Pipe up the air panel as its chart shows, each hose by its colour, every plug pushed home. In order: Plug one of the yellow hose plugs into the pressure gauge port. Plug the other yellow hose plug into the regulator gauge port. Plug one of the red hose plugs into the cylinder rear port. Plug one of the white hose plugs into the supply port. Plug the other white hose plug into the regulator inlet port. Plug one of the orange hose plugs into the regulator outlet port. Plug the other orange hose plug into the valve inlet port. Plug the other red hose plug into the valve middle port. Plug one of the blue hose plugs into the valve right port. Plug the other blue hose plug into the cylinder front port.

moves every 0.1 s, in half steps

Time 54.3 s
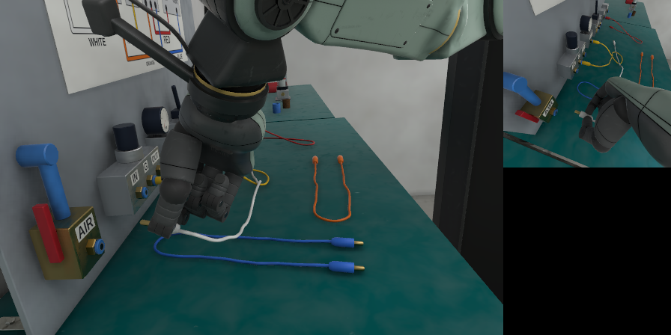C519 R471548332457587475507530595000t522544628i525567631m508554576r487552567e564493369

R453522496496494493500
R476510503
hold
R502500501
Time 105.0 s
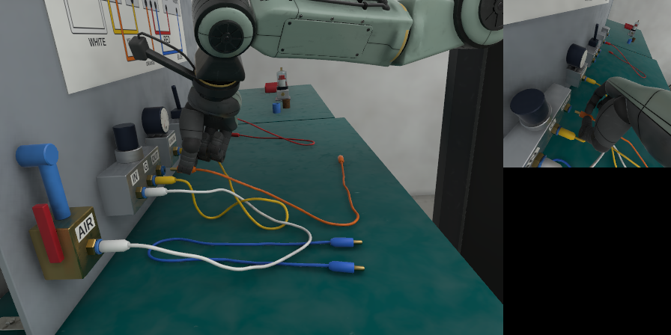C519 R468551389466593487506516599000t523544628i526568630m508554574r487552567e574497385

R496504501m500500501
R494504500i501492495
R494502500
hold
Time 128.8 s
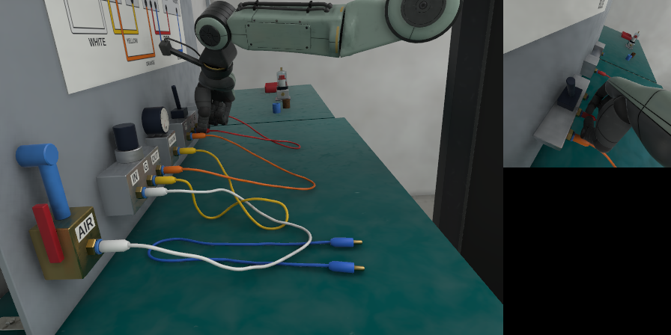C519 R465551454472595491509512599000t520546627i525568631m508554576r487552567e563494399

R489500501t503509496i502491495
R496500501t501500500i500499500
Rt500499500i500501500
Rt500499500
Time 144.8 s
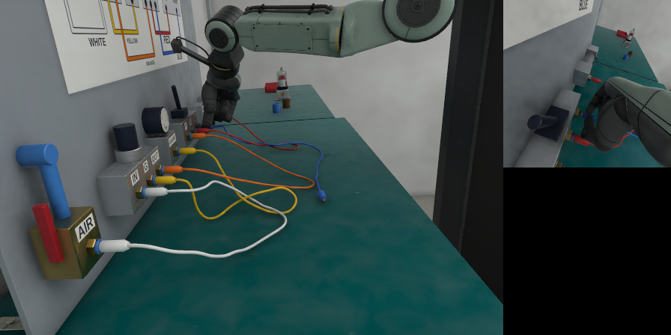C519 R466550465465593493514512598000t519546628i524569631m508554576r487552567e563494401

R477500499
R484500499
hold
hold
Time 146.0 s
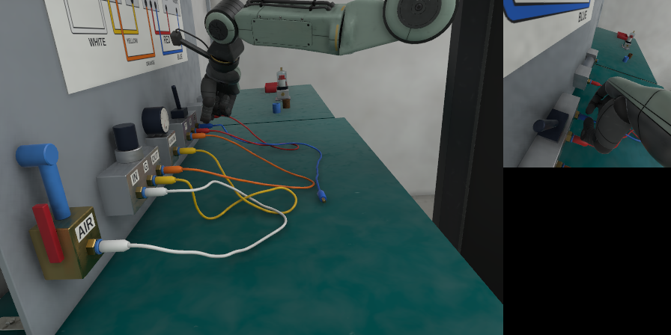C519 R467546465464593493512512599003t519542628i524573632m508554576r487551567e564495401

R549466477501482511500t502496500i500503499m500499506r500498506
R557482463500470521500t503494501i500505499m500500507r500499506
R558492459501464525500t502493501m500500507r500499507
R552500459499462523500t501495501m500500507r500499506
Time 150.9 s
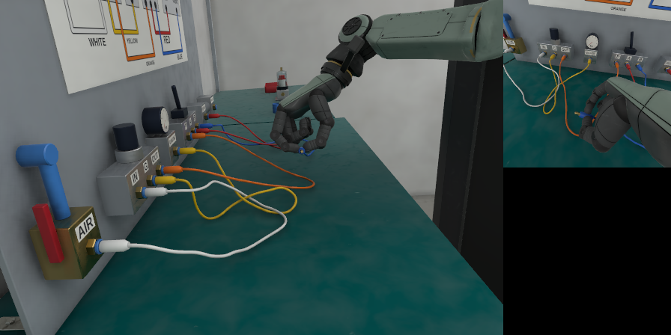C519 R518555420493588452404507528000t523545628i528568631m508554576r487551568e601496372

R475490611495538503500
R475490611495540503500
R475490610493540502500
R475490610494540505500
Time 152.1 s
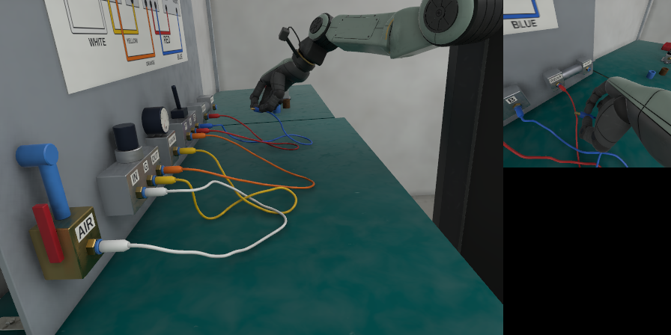C519 R499548492452583472461508592000t523545628i528568631m508554576r487551568e581497405

R468486605505538489500
R468488605506538487500
R464490604505538485500
R457494600505536485500
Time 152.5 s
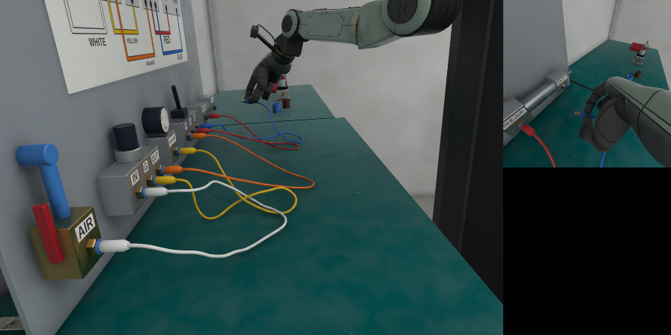C519 R492545516454588487489509599000t523545628i528568631m508554576r487551568e570491421

R448504576505526485500
R441516549503518484500
R445522531502512486500
R452522515503504489500
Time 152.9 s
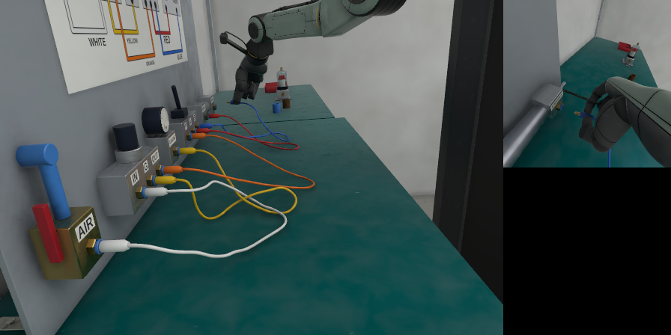C519 R480549530462592494505508600000t523545628i528568631m508554576r487551568e555481434

R466516502502500492500
R484506497501500496500
hold
hold
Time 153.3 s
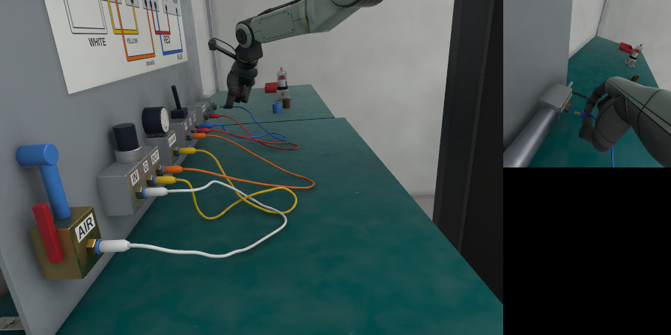C519 R476551530466594495506507600000t523545628i528568631m508554576r487551568e551478437

hold
R493500504
R488502507
R488500505
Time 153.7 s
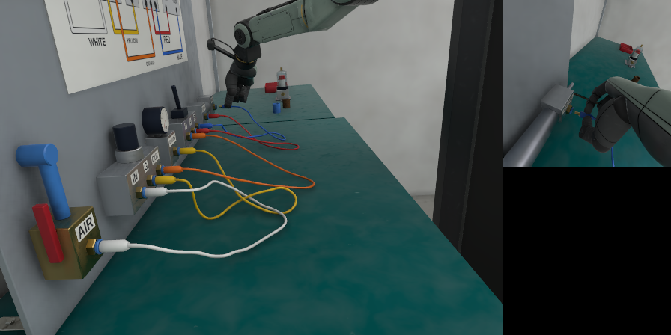C519 R474551531466594495506507600000t523545628i528568631m508554576r487551568e549476438

R491500502
R491498502
R492498500
R492500500
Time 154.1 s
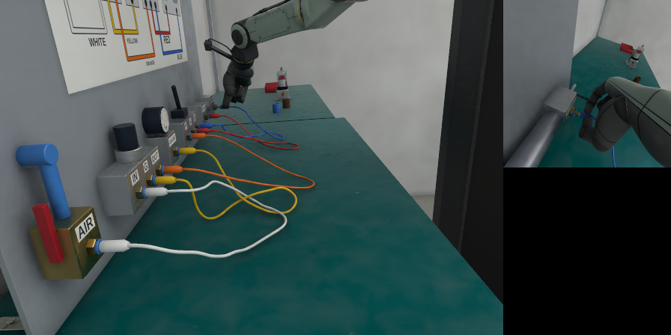C519 R473551531466594495506507600000t522545628i528568631m508554576r487551568e548475439

R492500500
hold
hold
R493498496499514496500t504518490i501483489r500501500
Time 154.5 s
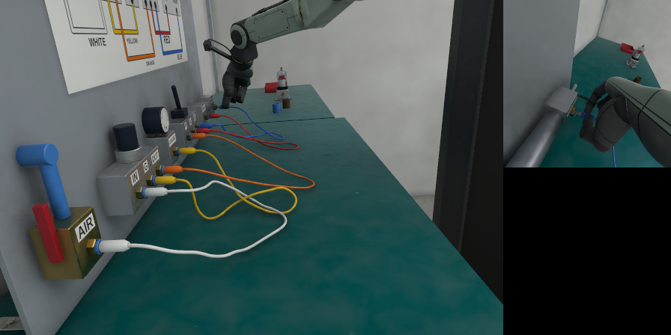C519 R472551531466594495506507600000t521545628i528568631m508554576r487551568e547475439

R492496493498526491500t504519489i501482488
R489496495500520492500i502481488
R485498500
R483498501500504500500
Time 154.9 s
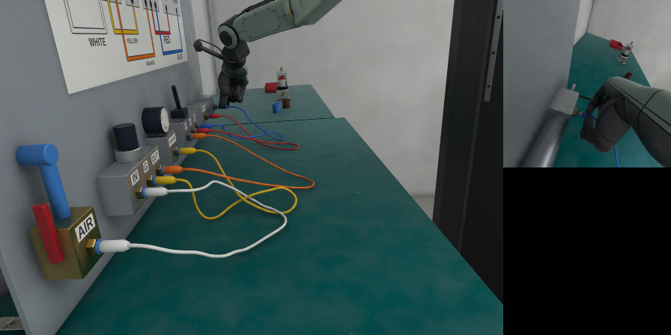C519 R471551530470595499519507598000t520545628i524568631m508554576r487552568e543472439

R483498501
R479498500500502500500
R477498501
R477498501
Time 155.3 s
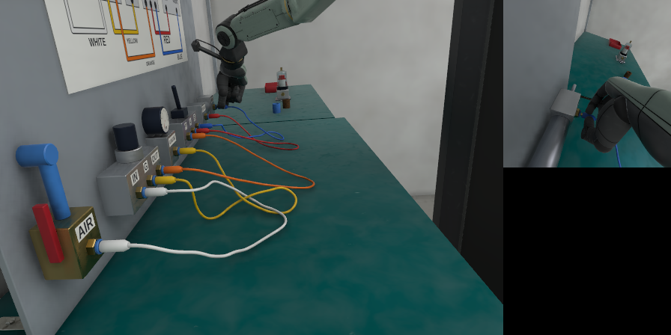C519 R470551530470595499521507597000t519546627i524569631m508554576r487552568e541470440

R477498501
hold
hold
R491500502t505514493i503485491
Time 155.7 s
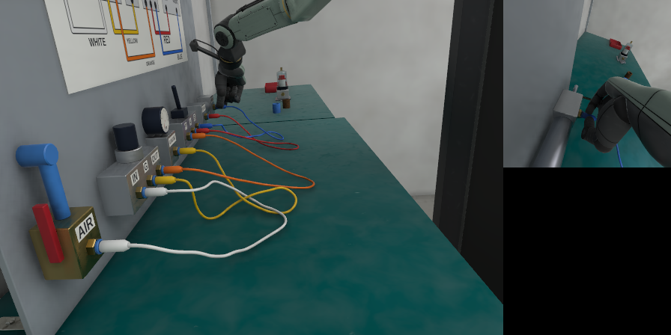C519 R469551530470595499521507597000t518546627i524569631m508554576r487552568e540470440

R496500501t502505498i501494497
R496500501t500499500i499500500
R496498501i499501500
R496494499t500499500i500501500
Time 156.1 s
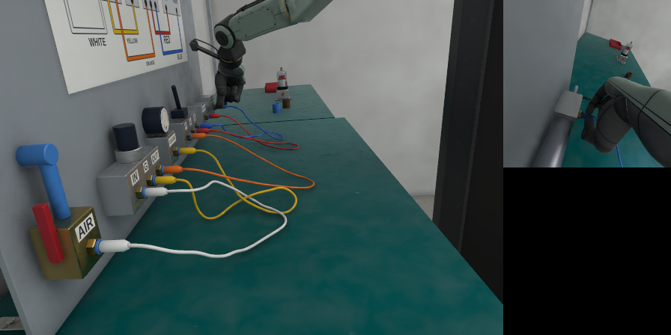C519 R469550530469595499521507598000t518545627i524570631m508554576r487552568e541470440

R501488498t500499500i500501500
R514474496t500497500i500503500
R530460492t501494500i499506499m500499504r500499503
R534462485501496504500t503497501i500502499m500500507r500499506
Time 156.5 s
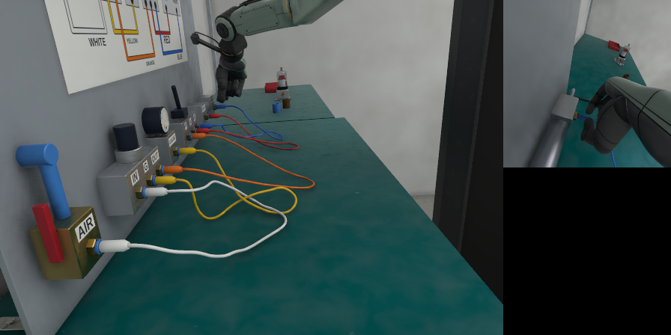C519 R471545529470595500521507598002t518542627i524573631m508553577r487551568e545475437

R533474474502490515500t503495501i500503499m500500507r500499506
R533484466502488520500t503495501i500503500m500500507r500499507
R534488464502488521500m500500506r500499506
R534488462503488524500t501499501i500501500m500499505r500498505
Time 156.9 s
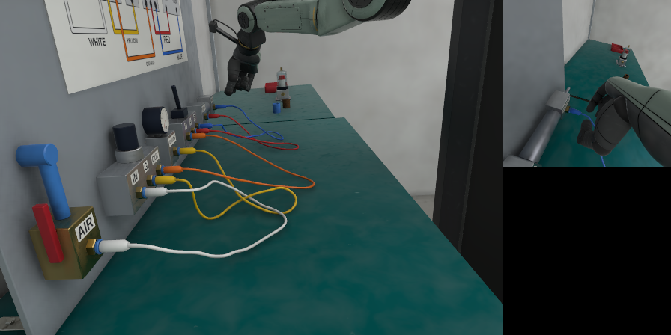C519 R478540523458591498512507599010t522536628i524577631m508553586r487550577e558486427

R543490448501482523500t500497501i499502500m500500503
R551492428501472525500t500496500i499503499m500500502
R555492414500466521500i499503500
R554490410500464506500t500495500i499505500
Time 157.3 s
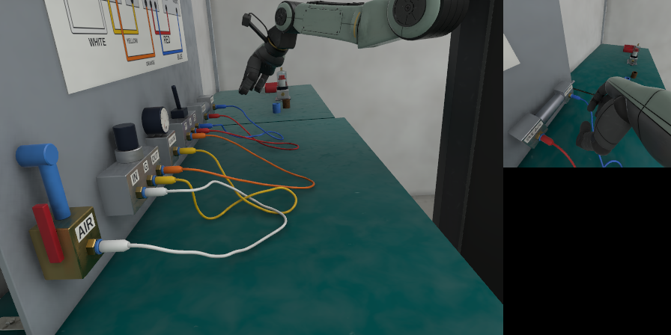C519 R488537508444583490492507599015t522532629i523580630m508553589r487548579e574495412

R548490418499466496500t500498500i500502500
R536494436500474494500t500495500i499505500
R521498458499482496500t500495500i499504500
R510500482t500496500
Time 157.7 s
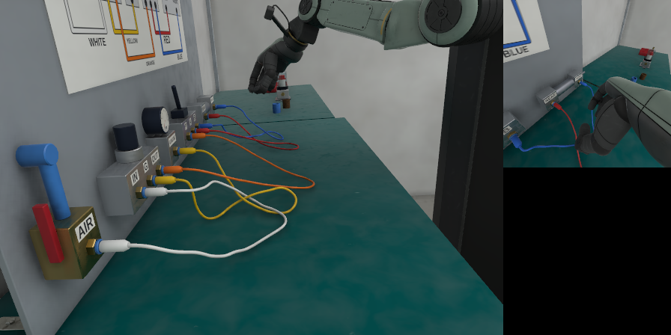C519 R497536493450585481473506596023t522527628i522585631m508553589r487548579e581497402

Ri500502500
hold
hold
hold
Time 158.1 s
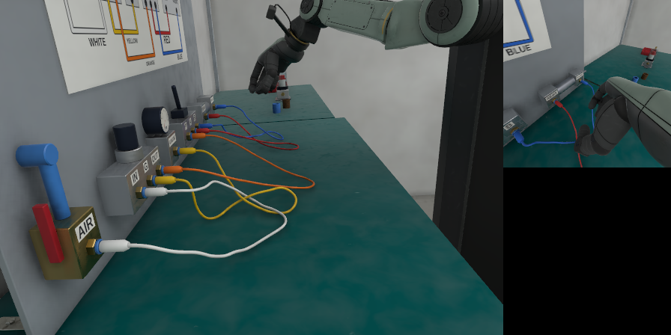C519 R497536492451585480472507596025t522526629i522587631m508553589r487548579e581497402

hold
hold
hold
hold
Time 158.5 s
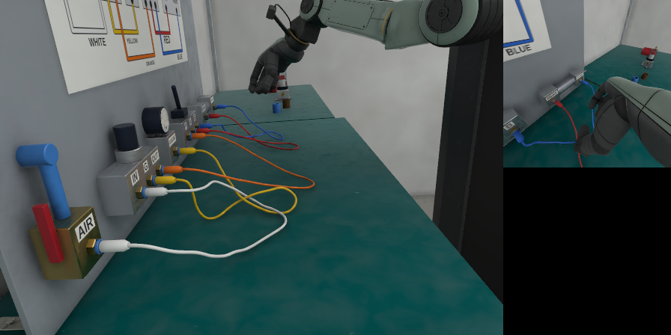C519 R497536492451585480472507596025t522526629i522587631m508553589r487548579e581497402

hold
hold
hold
hold
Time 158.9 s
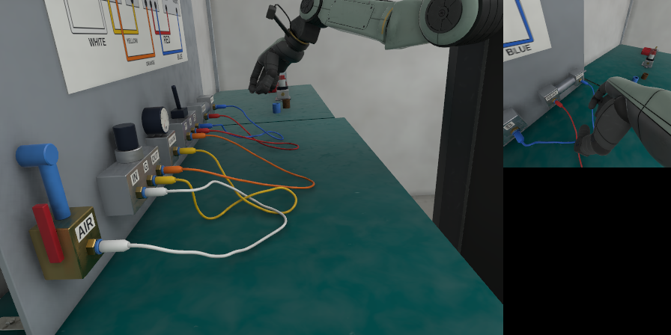C519 R497536492451585480472507596025t522526629i522587631m508553589r487548579e581497402

done
